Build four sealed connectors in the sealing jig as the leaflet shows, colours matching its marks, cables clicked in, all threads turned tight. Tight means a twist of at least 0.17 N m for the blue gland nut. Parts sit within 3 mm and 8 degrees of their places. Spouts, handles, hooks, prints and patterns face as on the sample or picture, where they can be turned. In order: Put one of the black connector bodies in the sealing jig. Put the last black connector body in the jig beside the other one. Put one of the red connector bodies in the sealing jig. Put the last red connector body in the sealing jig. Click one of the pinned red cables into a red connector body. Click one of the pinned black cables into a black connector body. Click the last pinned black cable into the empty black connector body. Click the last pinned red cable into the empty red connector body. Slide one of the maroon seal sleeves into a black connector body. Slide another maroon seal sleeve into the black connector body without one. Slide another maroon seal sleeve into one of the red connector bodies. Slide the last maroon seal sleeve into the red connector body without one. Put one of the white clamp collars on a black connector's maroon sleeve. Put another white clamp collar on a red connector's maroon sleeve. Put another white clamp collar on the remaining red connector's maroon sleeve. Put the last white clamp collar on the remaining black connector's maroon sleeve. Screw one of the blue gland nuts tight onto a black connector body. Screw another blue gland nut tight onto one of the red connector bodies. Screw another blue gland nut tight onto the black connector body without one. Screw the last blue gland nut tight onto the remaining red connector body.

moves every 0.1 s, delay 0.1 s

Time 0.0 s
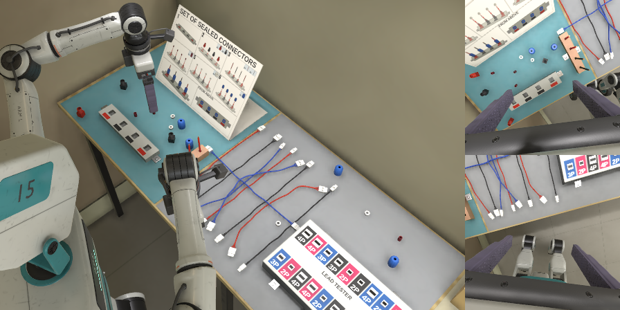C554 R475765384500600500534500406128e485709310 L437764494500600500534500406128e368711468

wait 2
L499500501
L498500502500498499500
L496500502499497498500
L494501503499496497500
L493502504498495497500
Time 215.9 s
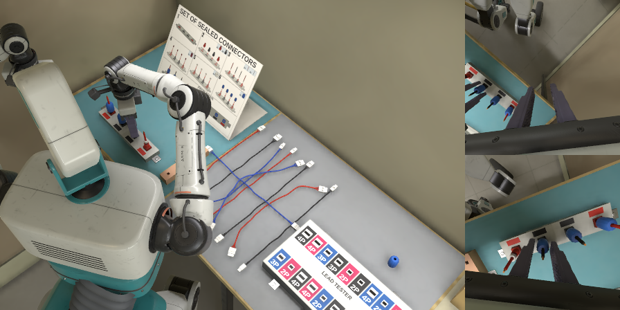C554 R419809496500600500456500590033e474723447 L362774486500600500400500491034e301734452

R500500500501446500500
R500500500500446500500
R500500501500446500500
R500500501500445500500
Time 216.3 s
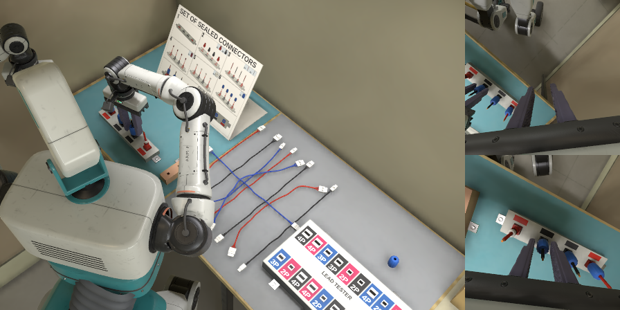C554 R419809496500600500404500528033e476727449 L362774486500600500400500491034e301734452

R500500500500445500500
R500500500500446500500
R500500500500446500500e502504501
R500500500500446500500
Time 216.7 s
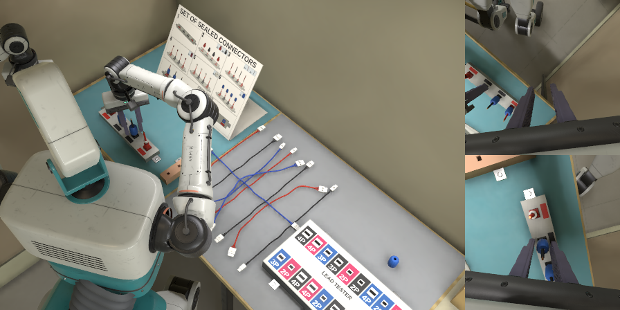C554 R419809496500600500414500448033e478731450 L362774486500600500400500491034e301734452

R500500500500446500500
R500500500500446500500
R500500500500446500500
R500500500500446500500
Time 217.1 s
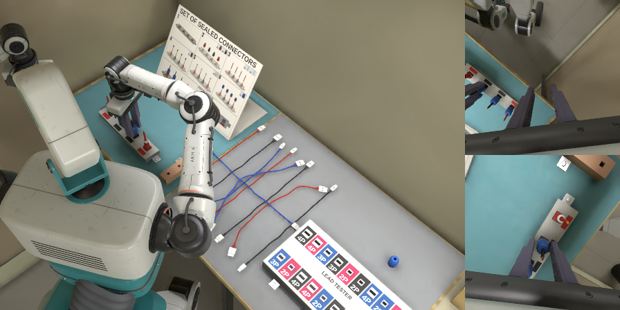C554 R419809496500600500480500402033e479734451 L362774486500600500400500491034e301734452

R500500500500446500500
R500500500500445500500
R500500500500445500500
R500501500500446500500
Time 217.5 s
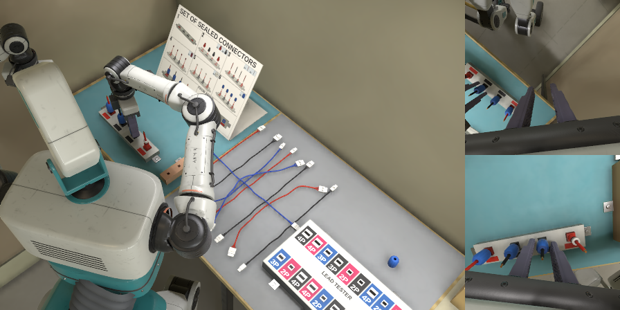C554 R419809496500600500559500419033e480737451 L362774486500600500400500491034e301734452

R500501500500446500500
R499500500500446500500
R500500500500446500500
R500500500500446500500
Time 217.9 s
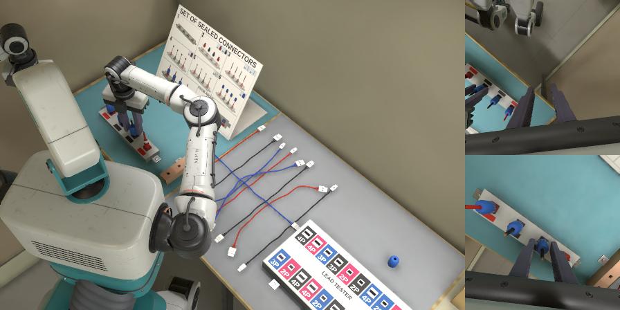C554 R419809496500600500599500488033e480739452 L362774486500600500400500491034e301734452

R500500500501446500500e501500500
R500500500501445500500
R500500500500458499500
R500500500500480499500
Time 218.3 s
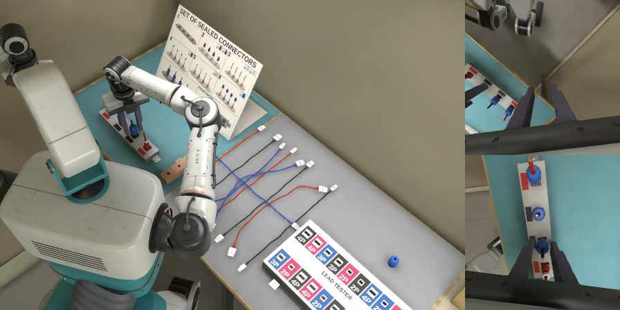C554 R419809496500600500579500561033e480740452 L362774486500600500400500491034e301734452

R500500500500495500500
hold
hold
R499500499500500500483
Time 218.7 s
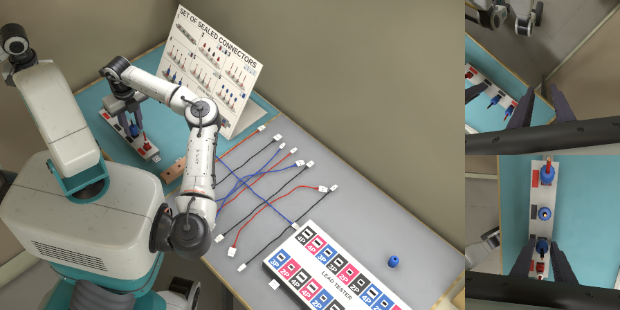C554 R419809496500600500578500563033e480740452 L362774486500600500400500491034e301734452

hold
R500500500
hold
hold
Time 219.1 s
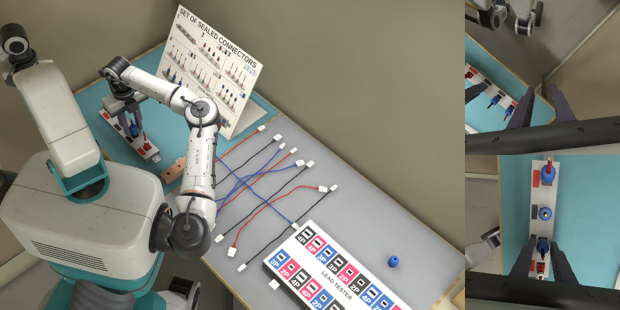C554 R419809496500600500578500563024e480740452 L362774486500600500400500491034e301734452

hold
R500500500500513500500
R500500500500535500492
R500500500500549500500
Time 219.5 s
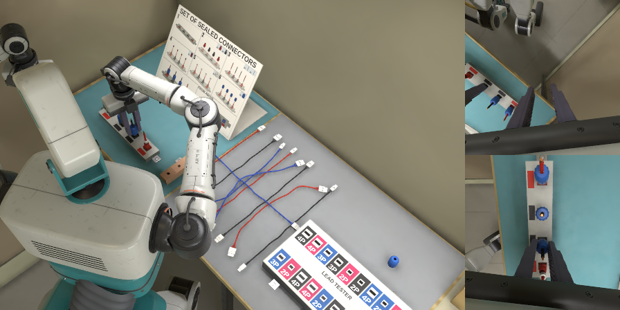C554 R419809496500600500591500542023e480740452 L362774486500600500400500491034e301734452

R500500500500553500500
R500500500500554500500
R500500500500554500500
R500500500500554501500
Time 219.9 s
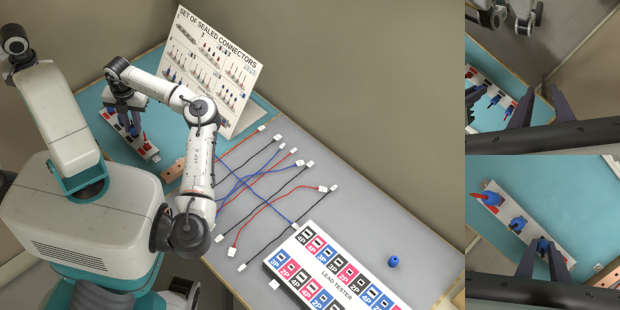C554 R419809496500600500588500453023e480738452 L362774486500600500400500491034e301734452

R500500500500555501500e500493499
R500500500500555500500
R500500500500554500500
R500500500500554500500
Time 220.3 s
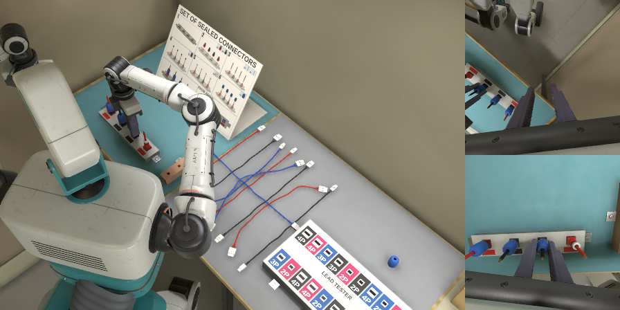C554 R419809496500600500535500406023e479736451 L362774486500600500400500491034e301734452

R500500500500554501500
R500500500500554500500
R500500500500554500500e497491498
R500500500500555500500
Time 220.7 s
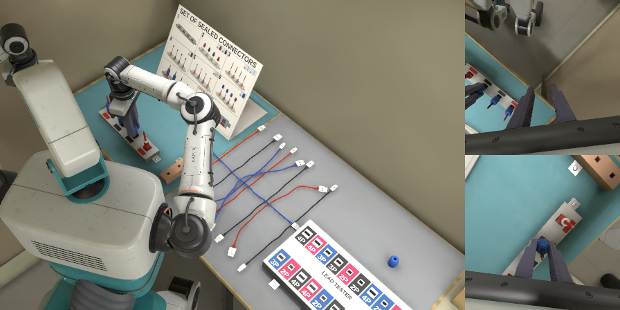C554 R419809496500600500455500411023e479733451 L362774486500600500400500491034e301734452

R500500500500555500500
R500500500500554500500
R500500500500554500500
R500500500500554500500
